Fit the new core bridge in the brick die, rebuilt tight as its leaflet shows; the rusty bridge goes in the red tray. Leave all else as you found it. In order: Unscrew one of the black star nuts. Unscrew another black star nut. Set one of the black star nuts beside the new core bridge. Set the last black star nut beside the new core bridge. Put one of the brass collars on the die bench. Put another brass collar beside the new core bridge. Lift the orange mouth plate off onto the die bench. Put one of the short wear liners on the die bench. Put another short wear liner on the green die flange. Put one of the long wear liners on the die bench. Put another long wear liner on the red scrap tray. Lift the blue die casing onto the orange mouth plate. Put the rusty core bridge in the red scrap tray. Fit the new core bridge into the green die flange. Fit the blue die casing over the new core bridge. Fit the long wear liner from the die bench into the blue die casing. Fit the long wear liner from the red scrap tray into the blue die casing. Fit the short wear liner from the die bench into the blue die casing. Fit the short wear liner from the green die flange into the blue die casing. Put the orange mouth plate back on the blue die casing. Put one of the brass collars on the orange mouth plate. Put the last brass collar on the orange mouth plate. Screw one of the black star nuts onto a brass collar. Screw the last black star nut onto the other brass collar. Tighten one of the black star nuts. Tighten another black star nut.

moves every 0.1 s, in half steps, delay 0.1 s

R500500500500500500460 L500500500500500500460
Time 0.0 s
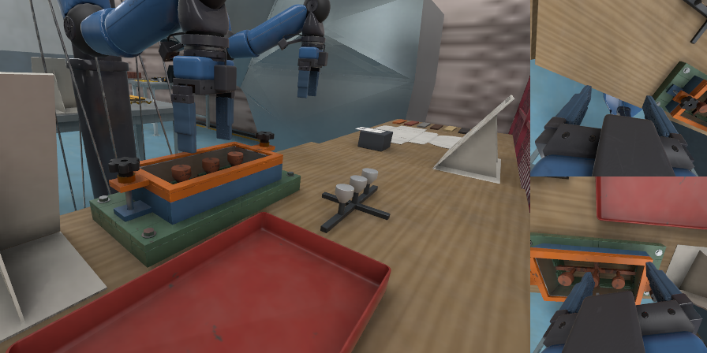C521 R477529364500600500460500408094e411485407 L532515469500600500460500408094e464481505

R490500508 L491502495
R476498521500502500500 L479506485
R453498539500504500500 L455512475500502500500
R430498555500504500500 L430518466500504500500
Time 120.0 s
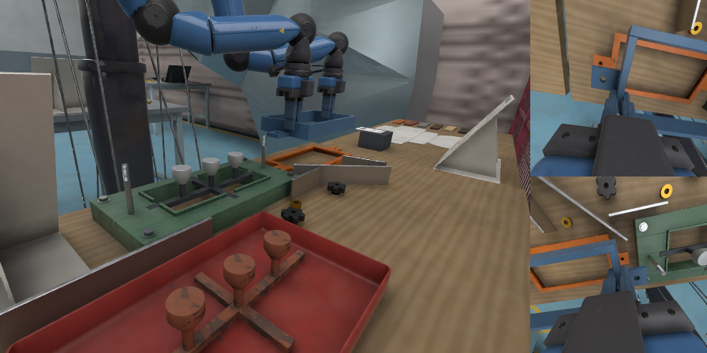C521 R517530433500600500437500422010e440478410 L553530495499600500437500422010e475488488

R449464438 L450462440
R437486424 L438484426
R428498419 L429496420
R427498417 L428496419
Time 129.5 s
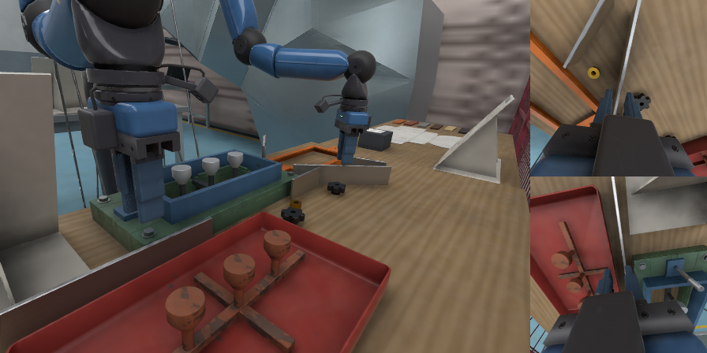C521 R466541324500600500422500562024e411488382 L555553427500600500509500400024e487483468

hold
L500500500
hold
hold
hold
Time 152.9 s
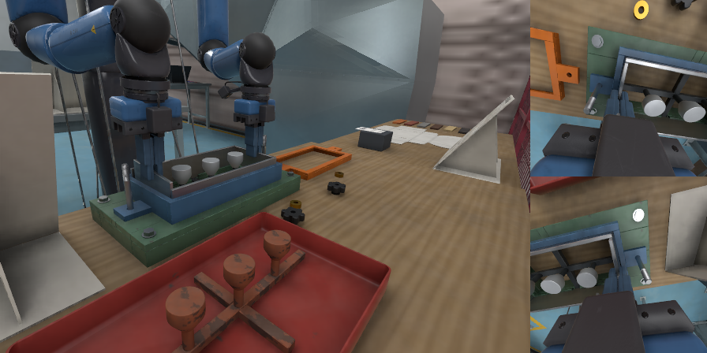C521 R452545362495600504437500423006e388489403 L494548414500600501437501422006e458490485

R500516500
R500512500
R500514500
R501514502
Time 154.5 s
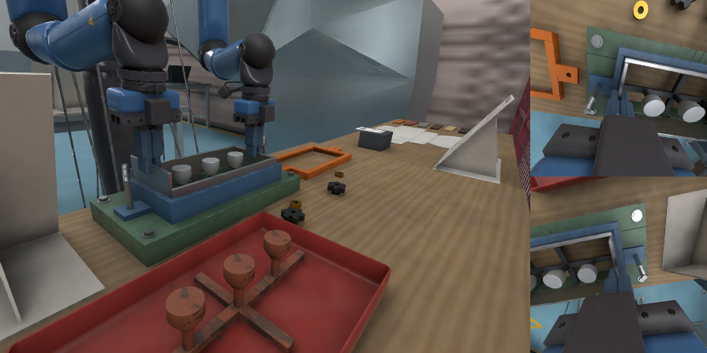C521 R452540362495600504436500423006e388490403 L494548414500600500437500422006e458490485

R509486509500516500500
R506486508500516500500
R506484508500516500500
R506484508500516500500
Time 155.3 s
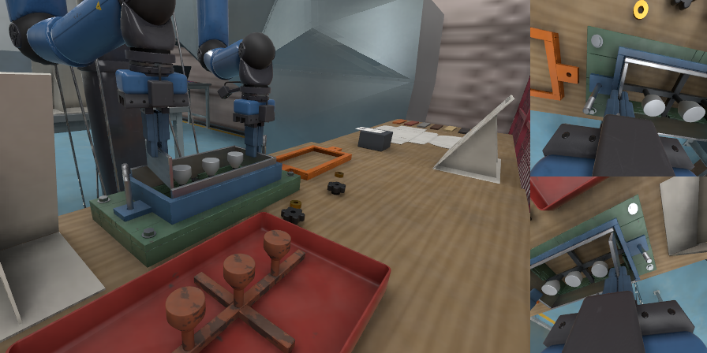C521 R455534365496600505420500440006e389490402 L494548414500600501437500422006e458490485

hold
hold
R505498482
R510494461500498500500
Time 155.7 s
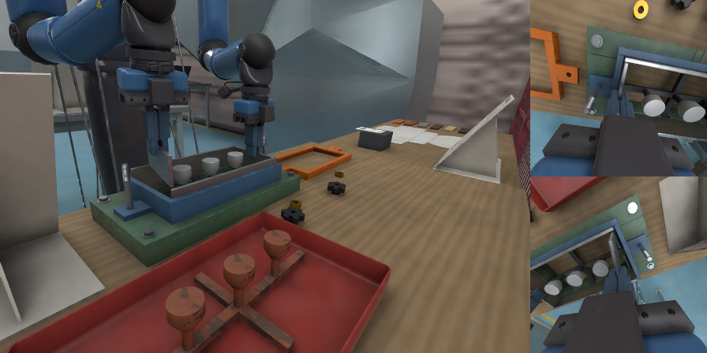C521 R455534364496600505420500440006e390490401 L494548414500600501437500422006e458490485

R514490434499494498500
R518488411499492498500
R517488400499492498500
R512490396497492500500
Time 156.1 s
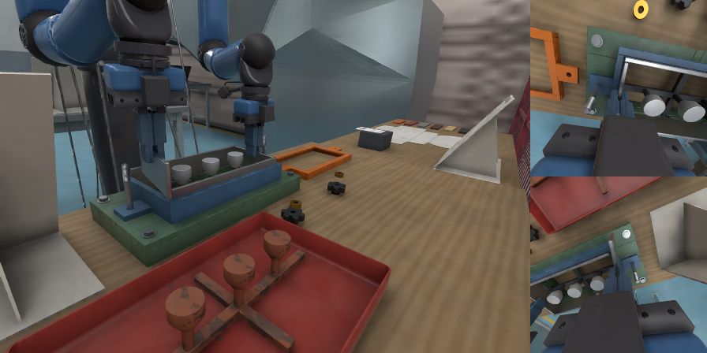C521 R459533346497600505423501436006e401490394 L494548414500600500437500422006e458490485

R506496393496492498500
R503500393496492498500
R498498394497492500500
R496490393497490500500
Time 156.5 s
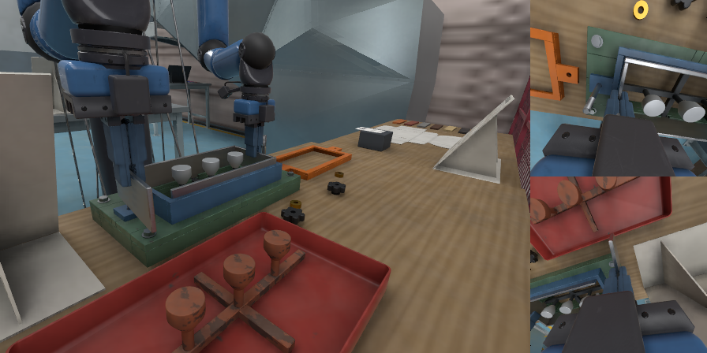C521 R460533323498600503427501431006e410487381 L494548414500600500437500422006e458490485

R491484394496490498500
R485486395496492498500
R481508403498492497500
R482532415499492498500
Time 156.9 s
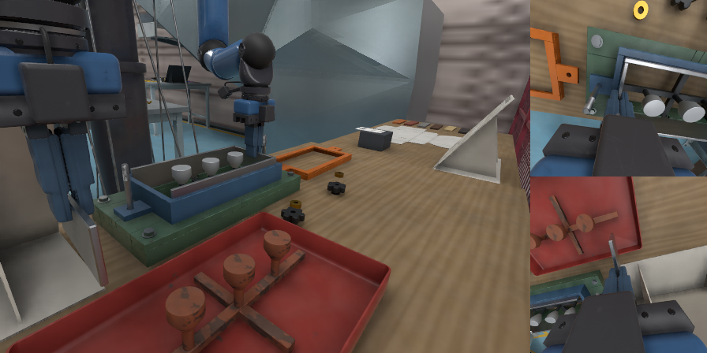C521 R458532300499600502432501426006e416482366 L494548414500600501437500422006e458490485

R481556425497494500500
R482572432497496500500
R481574438497496500500
R480566441499494498500
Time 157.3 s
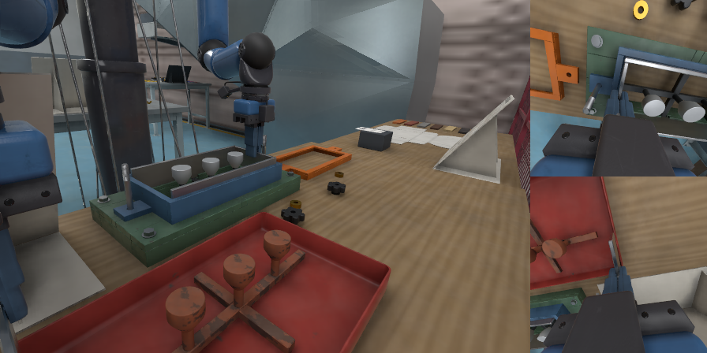C521 R454547284499600501435501424006e418476354 L494548414500600500437500422006e458490485

R483550455499496498500
R489530471497498500500
R495512486497498500500
hold
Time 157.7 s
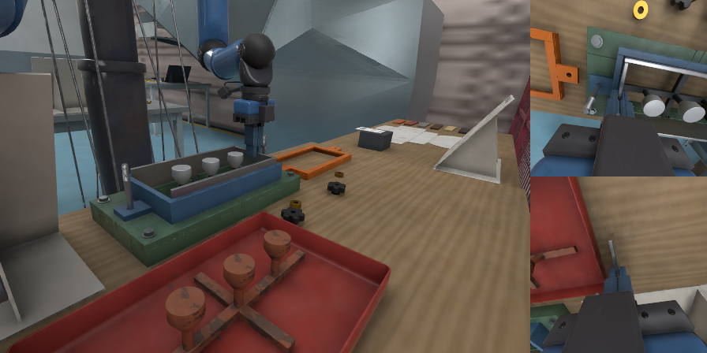C521 R451555277500600500437500422006e420471346 L494548414500600501437501422006e458490485

hold
hold
R500514500
R500528500
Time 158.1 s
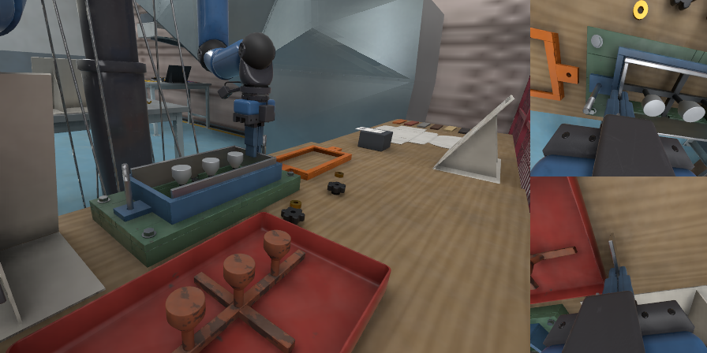C521 R451556277500600500437500422006e420470345 L494548414500600500437500422006e458490485

R500526500
R500520503
hold
hold
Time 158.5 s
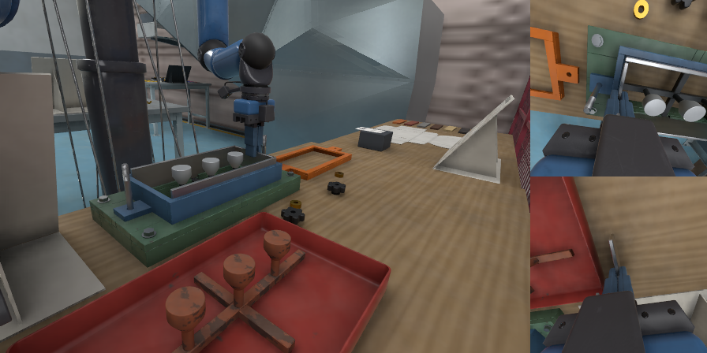C521 R451558277500600500437500422006e421467343 L494548415500600500437500422006e458490485

hold
R498514504
R498510504
R500504503
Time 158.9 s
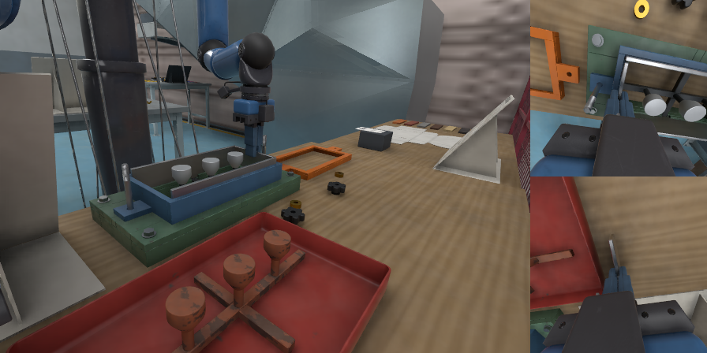C521 R451558277500600500437500422006e421468343 L494548414500600500437500422006e458490485

R500502503502500499518
hold
hold
hold
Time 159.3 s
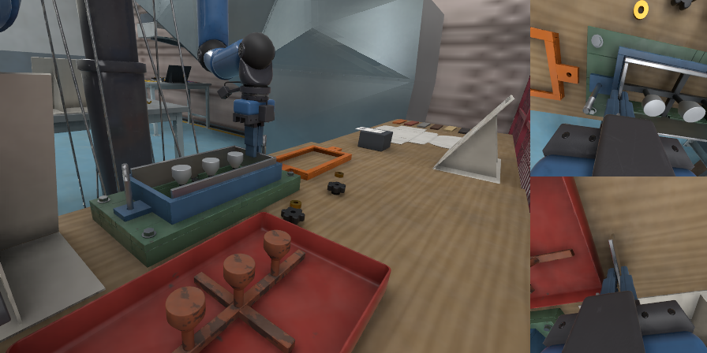C521 R451559277501600501437501422024e421469344 L494548414500600501437501422006e458490485

hold
hold
R498498501
R498490501
R500480500
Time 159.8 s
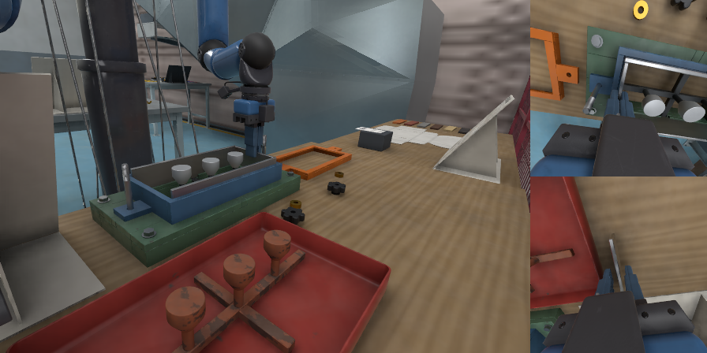C521 R451558277501600501437501422024e420469345 L494548414500600500437500422006e458490485

R500470500
R500468500
R500480500
hold
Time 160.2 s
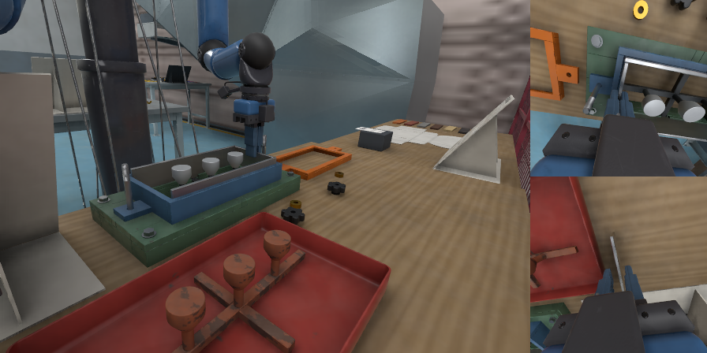C521 R451552277501600500437501422024e419471347 L494548414500600500437500422006e458490485

hold
hold
hold
R500502503498500501500
R498504504498502501500
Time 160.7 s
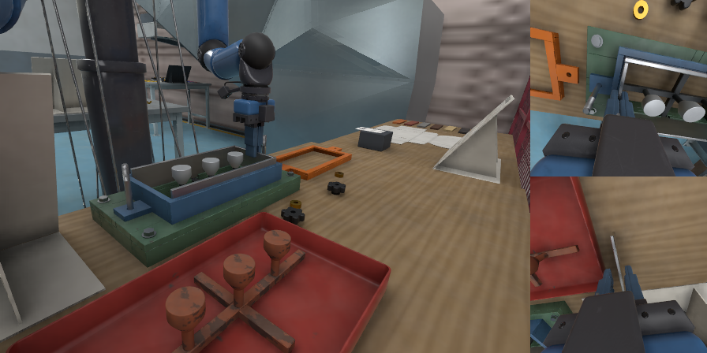C521 R451552277500600500437501422024e419472347 L494548414500600500437500422006e458490485

hold
hold
hold
R502518499500498500500
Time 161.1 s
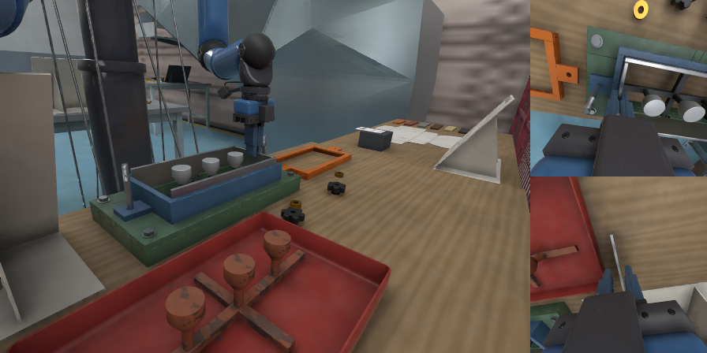C521 R451553277500600500437500423024e419472347 L494548414500600500437500422006e458490485

R502534496
R502526496
R502512499
hold
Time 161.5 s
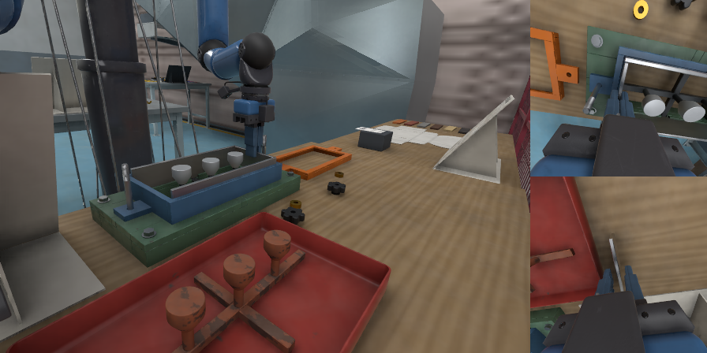C521 R451558277500600500437500422024e421469344 L494548414500600500437500422006e458490485

hold
R500500500500500500476
hold
hold
hold
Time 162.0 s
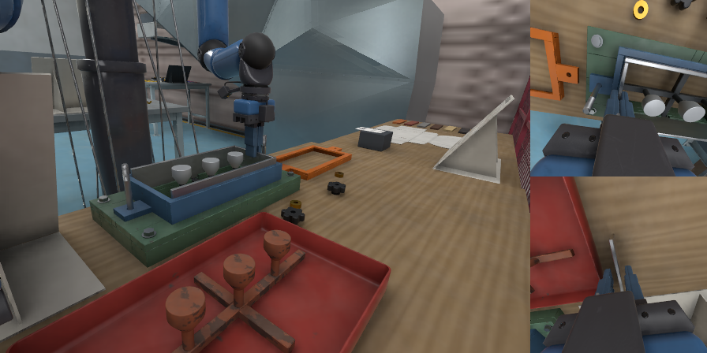C521 R451558277500600500437500422024e421469344 L494548414500600500437500422006e458490485

hold
hold
hold
hold
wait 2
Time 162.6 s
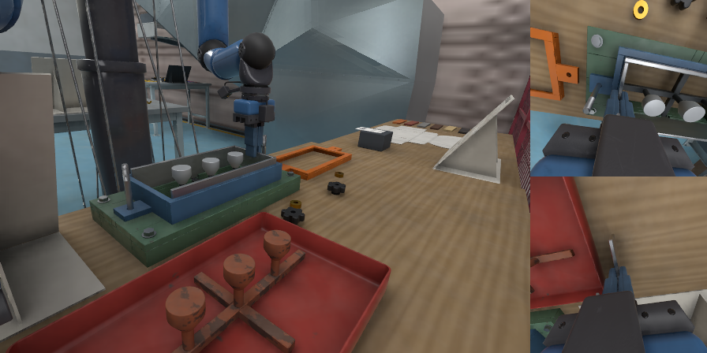C521 R451558277500600500437500422006e421469344 L494548414500600500437500422006e458490485

R500496500
R500484503
R505464507
R515442521498498501500
R526428538500496500500
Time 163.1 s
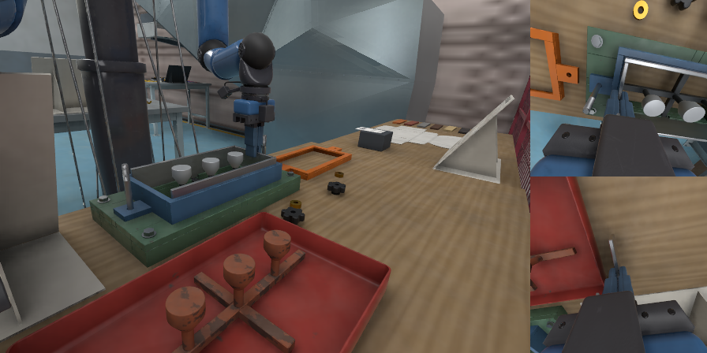C521 R452553278500600500437500422006e419473349 L494548414500600501437501422006e458490485

R537438560500496500500
R545452574500494500500
R543460582501494502500
R540456584502494499500
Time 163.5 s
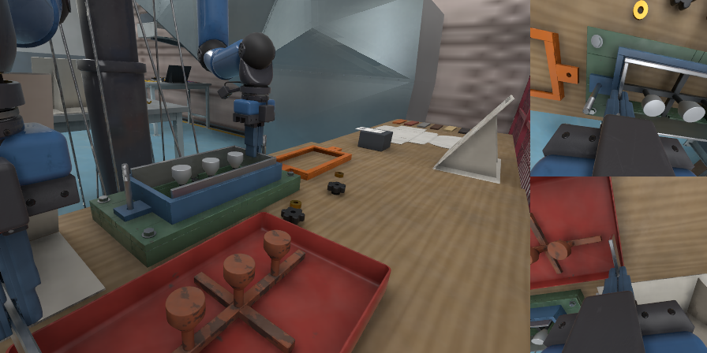C521 R460541292500600499441499420006e419480362 L494548414500600500437500422006e458490485

R534454586502492499500
R528456588502492499500
R521472593500494500500
R515490597501494502500
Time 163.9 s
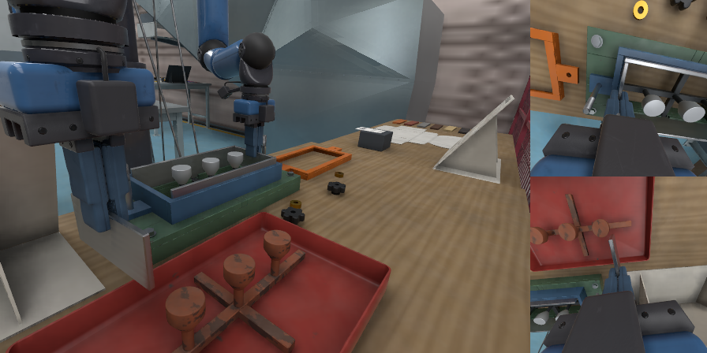C521 R467531311500600499445500417006e416485374 L494548414500600500437500422006e458490485

R507502600503492500500
R501506602502492499500
R491506602500492500500
R481504601500492500500
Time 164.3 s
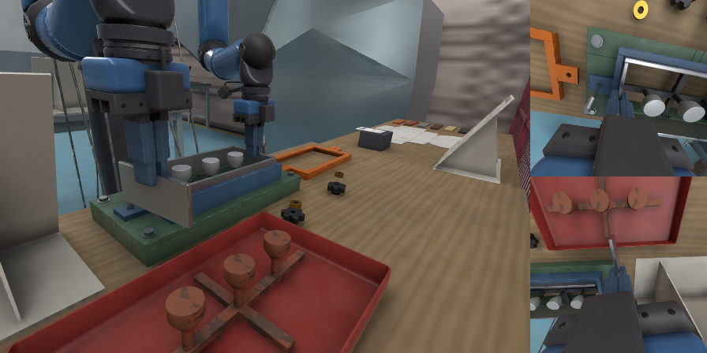C521 R467532333500600499450500414006e408489388 L494548414500600500437500422006e458490485

R474500599502492499500
R469500595503492500500
R464500591501494502500
R463500582500494500500
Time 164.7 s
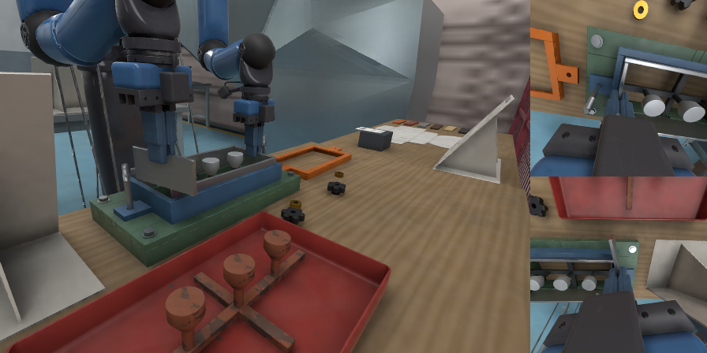C521 R461532354500600500455500411006e394490399 L494548414500600500437500422006e458490485

R469498561
R480498538
R493500517
R499500506500498500500
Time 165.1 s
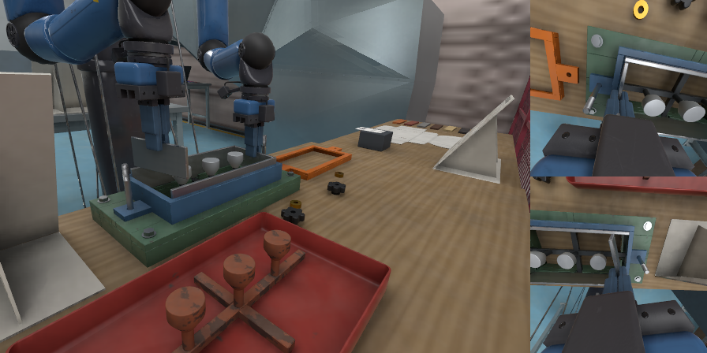C521 R455532366500600500457500410006e386489403 L494548414500600500437500422006e458490485

hold
hold
R500512500501500502500
R499526498503502500500
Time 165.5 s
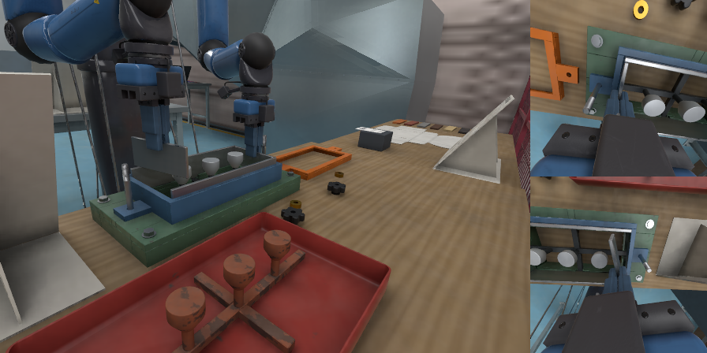C521 R455533366500600500458500409006e386489403 L494548414500600500437500422006e458490485

R497528495502510499500
R493522490500518500500
R491518487498520501500
R489518488500522500500
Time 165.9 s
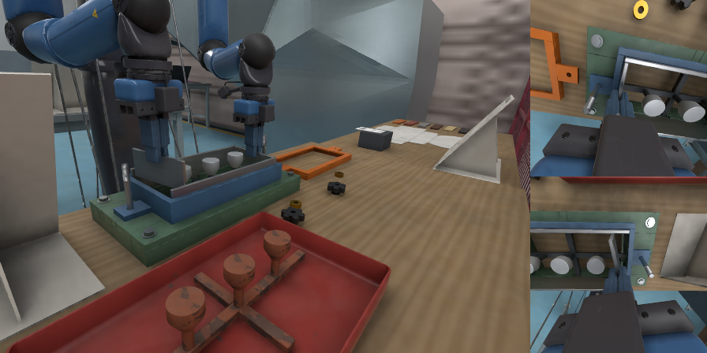C521 R454539364500600501449500414006e385489404 L494548414500600500437500422006e458490485

R490518490500522500500
R491518491500520500500
R494518495
R496520498500504500500
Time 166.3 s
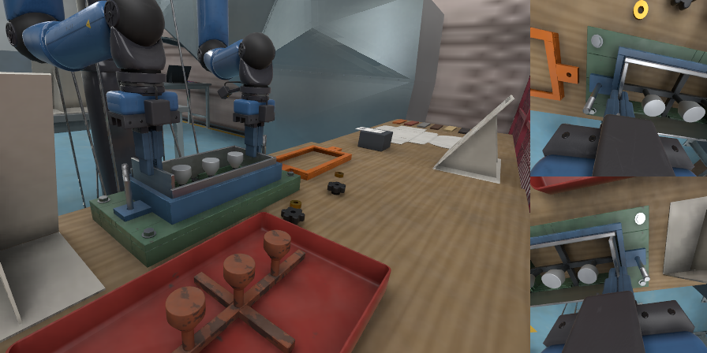C521 R452544362500600501437501422006e385489405 L494548414500600500437500422006e458490485

R500516500
R500512500
R501508502
R501506502
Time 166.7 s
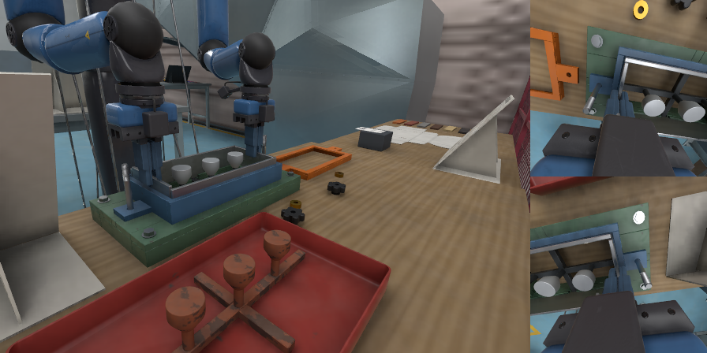C521 R452547362500600501436501423006e385489405 L494548414500600500437500422006e458490485

hold
hold
R500502500500500500518 L500502500500500500518
hold
hold
